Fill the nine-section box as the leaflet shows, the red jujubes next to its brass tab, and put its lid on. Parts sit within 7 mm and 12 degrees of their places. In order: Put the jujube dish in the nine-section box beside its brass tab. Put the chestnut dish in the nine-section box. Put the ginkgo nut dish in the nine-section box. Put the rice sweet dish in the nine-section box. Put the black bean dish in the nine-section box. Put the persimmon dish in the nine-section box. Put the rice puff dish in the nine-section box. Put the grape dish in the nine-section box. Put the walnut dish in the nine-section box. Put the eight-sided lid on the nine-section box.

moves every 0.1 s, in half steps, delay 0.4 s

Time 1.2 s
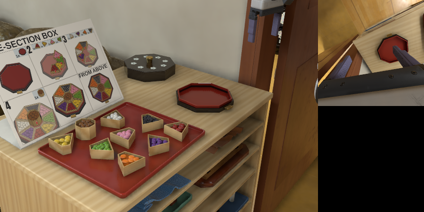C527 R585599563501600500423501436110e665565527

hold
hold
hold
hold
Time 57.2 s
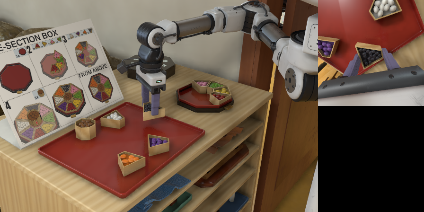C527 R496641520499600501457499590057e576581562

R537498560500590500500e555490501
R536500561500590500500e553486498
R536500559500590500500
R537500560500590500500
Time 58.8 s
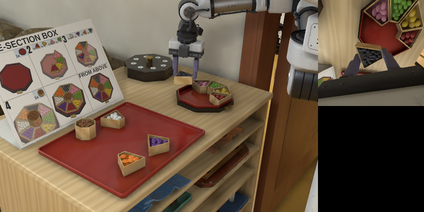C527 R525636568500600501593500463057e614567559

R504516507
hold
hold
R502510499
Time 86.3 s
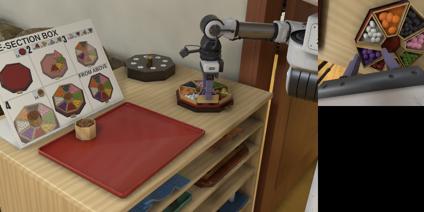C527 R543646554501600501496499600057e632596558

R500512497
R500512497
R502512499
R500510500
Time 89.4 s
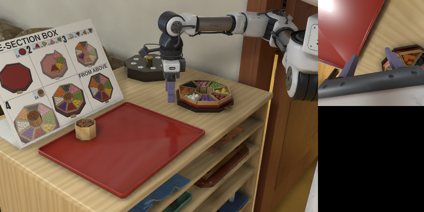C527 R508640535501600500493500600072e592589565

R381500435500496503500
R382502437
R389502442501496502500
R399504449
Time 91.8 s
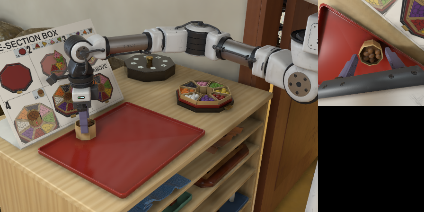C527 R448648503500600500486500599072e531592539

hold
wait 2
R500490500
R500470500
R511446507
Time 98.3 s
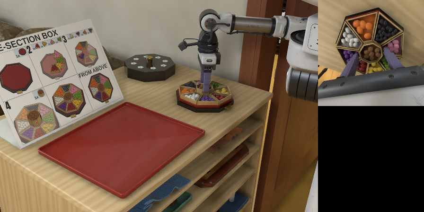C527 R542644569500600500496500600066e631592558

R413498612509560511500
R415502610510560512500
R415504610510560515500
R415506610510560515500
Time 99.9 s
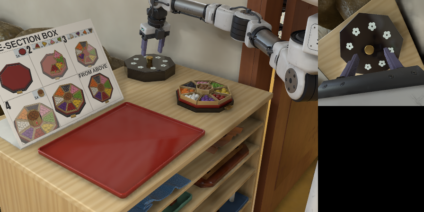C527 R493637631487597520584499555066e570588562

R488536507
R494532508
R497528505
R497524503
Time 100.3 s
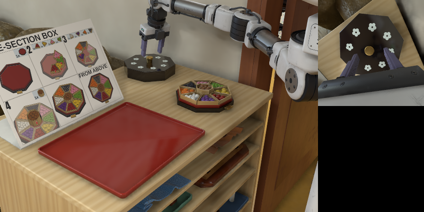C527 R492638631487597520583499555066e570589562

hold
R498504501
hold
hold
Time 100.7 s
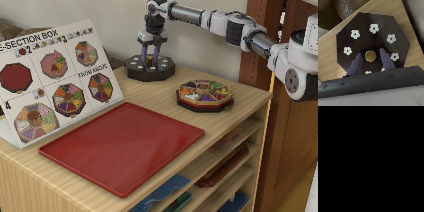C527 R491644632487597520583499555046e566592561

hold
R500500500500500500474
hold
hold
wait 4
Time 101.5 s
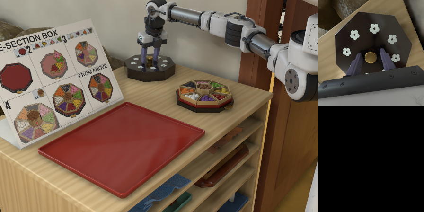C527 R491645633487597520583499555046e566593561

R500500500500500500493
R500492500500500500504
R500476500
R503452497
R508432491
R524426472500502500500
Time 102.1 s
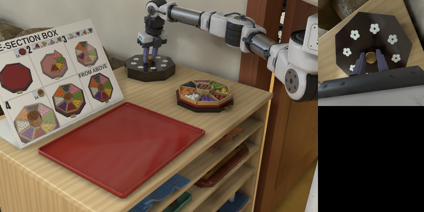C527 R491645633487597520583499555027e566593561

R543436448500504500500e593472521
R561456426500506500500
R570476415500508500500
R573490410498510501500
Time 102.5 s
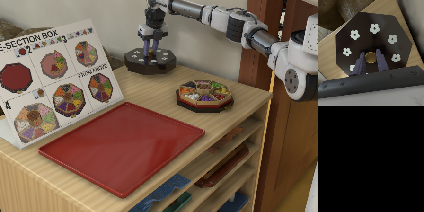C527 R492636631487597521583499555027e567589561

R575496406497510500500
R575496406497510500500
R575498406499510498500
R574498407500510500500
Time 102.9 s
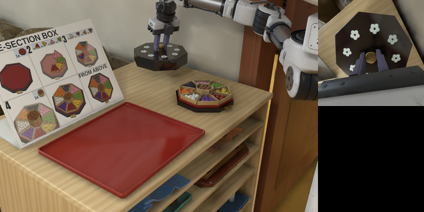C527 R504628617488597522586499551027e588584565

R575500406500510500500
R574502407498510501500
R575506409497510500500
R569512414499510498500e568506475
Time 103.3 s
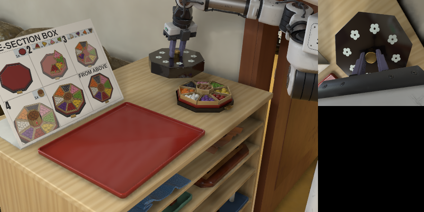C527 R519628598490597523589499545027e610582564

R559518424499508498500
R543524443
R529528466
R514524483
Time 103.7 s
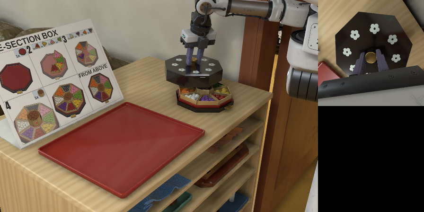C527 R534629580491597523592499539027e627581559

R505514493
hold
hold
hold
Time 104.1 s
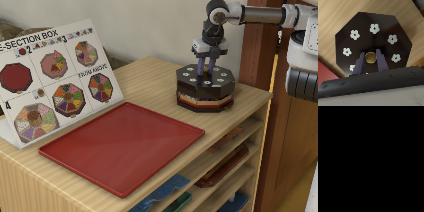C527 R542634570492597523593499536027e636583555

R500500500
R500504500
R500510500
R499512498
R499512498
R500510500
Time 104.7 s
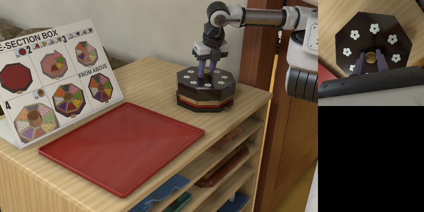C527 R542636570492597523593499537027e637584555

R500510500
R502510499
R502510499
R500510500
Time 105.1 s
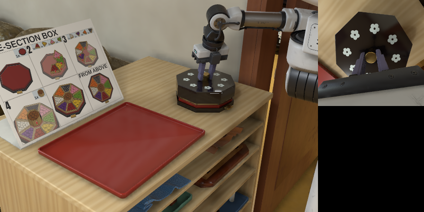C527 R542638569492597523593499537027e637585555

R500510500
R500512500
R500510500
hold
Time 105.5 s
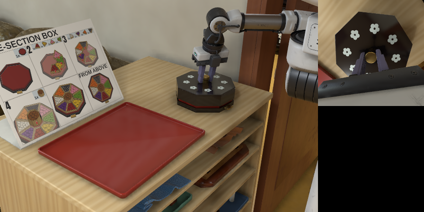C527 R542640569492597523593499537027e637586555

hold
R500500500500500500523
hold
hold
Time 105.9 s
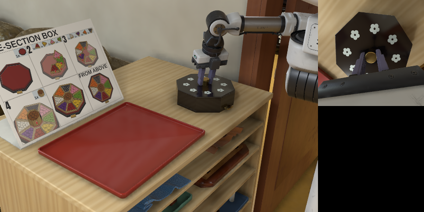C527 R542643569492597523593499537027e637588555

hold
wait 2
R502498499
R502482496
R504458489
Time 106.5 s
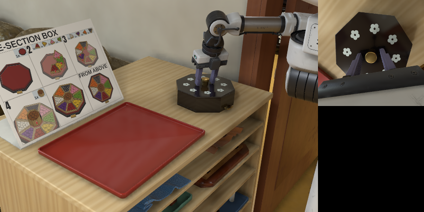C527 R542643569492597523593499536050e637588555

R507426484
R512404480
R510394478
R510396478
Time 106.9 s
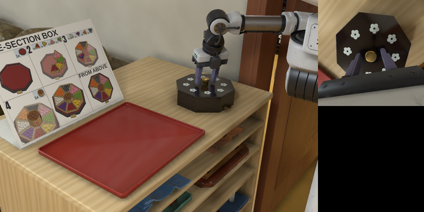C527 R542640569492597523593499536050e637587555

R509414482
R508436488
R505464493
hold
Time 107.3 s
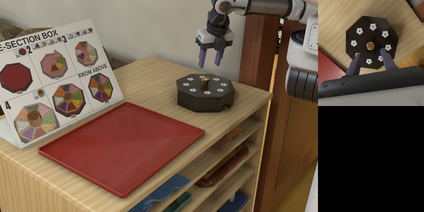C527 R544622565492597523593499536050e639578553

hold
hold
hold
hold
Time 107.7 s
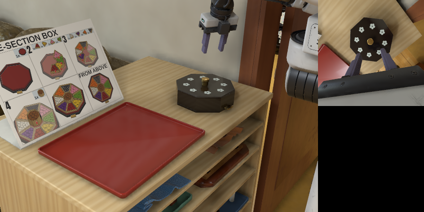C527 R545610563492597523593499536050e639571551

hold
hold
hold
hold
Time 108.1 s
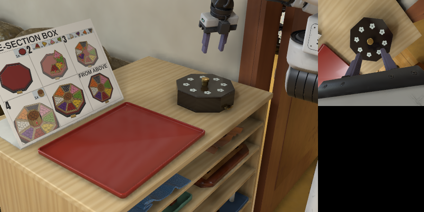C527 R545610563492597523593499536050e639571551

hold
hold
hold
hold
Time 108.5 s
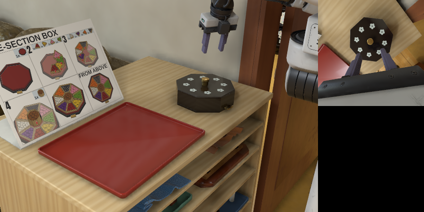C527 R545610563492597523593499536050e639571551

done
